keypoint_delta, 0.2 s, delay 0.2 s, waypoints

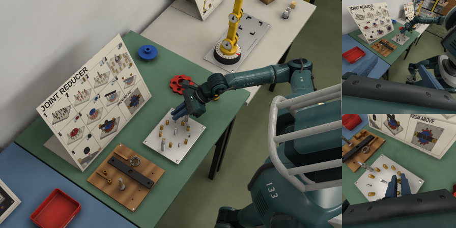R 73 1299 910, -68 72 -17, -24 0 97, 11. L 8 1042 310, 7 51 85, 99 3 -11, 110. Base. Camera 1363, 4 82 58, 100 -4 0

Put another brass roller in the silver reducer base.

R500509500498501510503501490 B500500500
